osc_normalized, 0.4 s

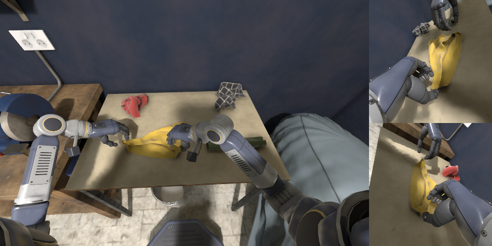R 427 8 877, 7 11 -99, 55 82 13, 33, tips 15 23 124, 21 71 125, 4 71 125, -12 72 122, -28 74 109. L 468 250 872, 9 -15 -98, -50 85 -18, 34, tips 15 -22 124, 21 -71 125, 4 -72 125, -12 -71 122, -28 -74 109. Base. Head -3 50. Camera 110 -3 1402, 64 -4 -77, -5 -100 0

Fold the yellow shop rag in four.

[0.009, 0.003, -0.087, 0.000, 0.000, 0.000, 0.28, 0.000, 0.000, 0.000, 0.000, 0.000, 0.000, 0.000, 0.000, 0.000, 0.000, 0.000, 0.000, 0.000, 0.000, 0.000, -0.017, -0.052, -0.118, 0.000, 0.003, -0.300, 0.32, 0.001, 0.018, 0.000, 0.000, -0.010, 0.000, 0.000, 0.006, 0.000, 0.000, 0.000, 0.000, 0.000, 0.000, 0.000, 0.000, 0.000, 0.000, 0.000, 0.000]
